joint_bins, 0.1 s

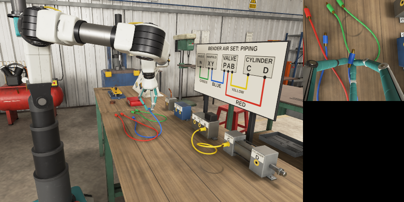R joints 80 52 -95 101 -101 63 -81, 532 -141 79, 18 20 -96, 67 -74 -2, 6, tips 0 -21 198, 6 1 200, -2 0 198. Torso joints 423. Camera -57 -1014 419, 54 80 -27, 83 -56 0

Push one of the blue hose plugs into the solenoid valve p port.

129 131 129 128 123 134 152 27 128 128 128 128 128 128 128 128 128 128
